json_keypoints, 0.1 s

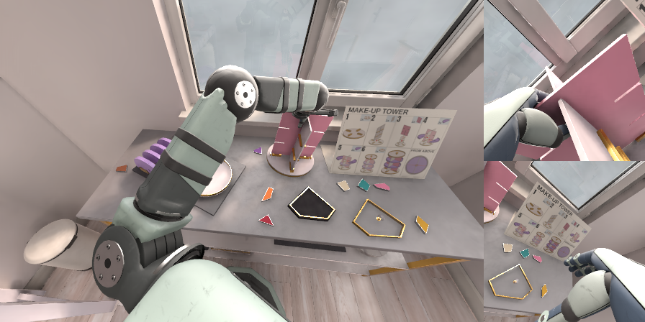R 464 -249 387, 0 0 -100, 100 0 0, 81, tips 13 -10 103, 18 89 104, 3 90 105, -11 90 102. L 685 149 214, 12 -10 -99, -86 -51 -6, 1, tips 14 -38 102, 19 -51 103, 3 -53 106, -11 -54 103. Base. Head 34 50. Camera 119 42 623, 53 36 -77, 56 -83 0
{"right": {"points": [463.8, -249.3, 507.4, 413.3, -249.1, 387.5, 513.9, -249.2, 387.3], "thumb": [12.6, -10.3, 103.3], "index": [17.7, 89.0, 104.3], "middle": [3.3, 89.6, 105.3], "ring": [-10.5, 89.9, 102.2]}, "left": {"points": [669.9, 161.2, 332.6, 676.0, 143.9, 213.6, 693.7, 154.3, 214.7], "thumb": [13.7, -38.4, 102.3], "index": [19.4, -50.6, 103.4], "middle": [3.4, -52.6, 105.7], "ring": [-10.6, -53.5, 102.6]}, "base": [0.0, 0.0, 0.000], "head": [0.598, 0.872]}

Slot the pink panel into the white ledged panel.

{"right": {"points": [463.6, -249.3, 507.4, 413.1, -249.3, 387.5, 513.7, -249.3, 387.3]}, "left": {"points": [667.1, 165.8, 329.4, 674.1, 147.5, 210.6, 691.3, 157.6, 211.7], "thumb": [15.6, -52.6, 95.1], "index": [17.8, -42.3, 100.4], "middle": [3.4, -51.5, 105.1], "ring": [-10.5, -52.4, 102.3]}, "base": [0.0, -0.2, 0.000]}
